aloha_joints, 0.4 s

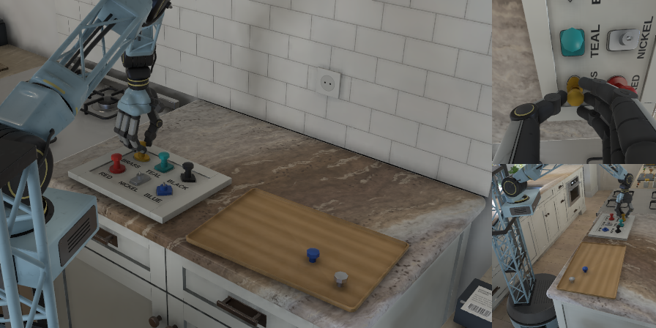R joints 14 61 35 82 -40 50 -119, 833 97 986, -1 0 -100, -88 47 0, 27, tips 0 -24 176, 30 16 176, 0 26 178, -30 17 176. Torso joints 680. Camera -864 -718 1913, 85 24 -47, 29 -96 2
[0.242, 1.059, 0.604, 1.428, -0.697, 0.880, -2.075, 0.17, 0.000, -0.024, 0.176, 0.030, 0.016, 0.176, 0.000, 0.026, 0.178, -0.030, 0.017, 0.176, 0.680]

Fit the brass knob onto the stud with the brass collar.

[0.149, 1.009, 0.433, 1.434, -0.511, 0.814, -1.401, 0.08, 0.000, -0.016, 0.174, 0.030, 0.017, 0.176, 0.000, 0.014, 0.174, -0.030, 0.017, 0.176, 0.680]
